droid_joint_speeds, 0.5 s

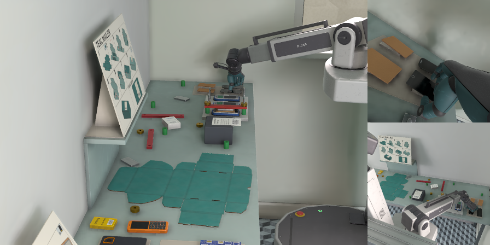R joints 23 71 88 -39 -60 88, 565 -324 14, 7 -1 -100, -6 -100 0, 26, tips 16 17 107, 16 79 105, 6 36 87, -8 32 78, -18 32 70. Torso joints 697. Base. Camera 271 2451 941, 17 -91 -37, -98 -19 0

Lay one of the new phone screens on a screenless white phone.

[0.00, -0.02, 0.004, -0.01, 0.02, 0.02, 0.76, 0.000, 0.007, -0.002, 0.000, -0.007, 0.000, 0.000, 0.000, 0.000, 0.000, 0.000, 0.000, 0.000, 0.000, 0.000, 0.000, 0.000, 0.000, 0.000]
